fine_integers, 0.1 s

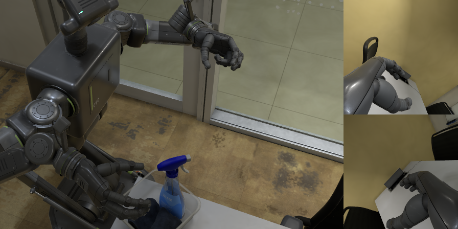R 411 -368 1191, 82 51 -26, 53 -85 2, 82, tips 15 0 125, 21 96 126, 4 98 125, -12 97 122, -28 98 106. L 462 31 1218, 33 -94 -11, -94 -32 -8, 51, tips 15 -14 124, 24 -78 126, 6 -80 125, -10 -41 66, -21 -39 60. Camera 646 -774 1939, -25 62 -75, 93 37 0
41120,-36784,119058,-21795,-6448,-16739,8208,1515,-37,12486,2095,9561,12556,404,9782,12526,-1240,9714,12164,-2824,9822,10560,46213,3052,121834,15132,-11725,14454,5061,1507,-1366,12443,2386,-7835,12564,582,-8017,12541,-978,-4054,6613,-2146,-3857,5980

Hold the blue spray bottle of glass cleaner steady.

41317,-35664,115886,-21389,-7832,-15717,8118,1515,-237,12486,2095,9661,12555,402,9591,12528,-1248,9742,12170,-2824,9722,10560,46991,1666,120199,14192,-13041,13210,3672,1607,-2766,12243,2286,-7235,12464,582,-7417,12341,-978,-4054,6413,-2046,-3958,5780
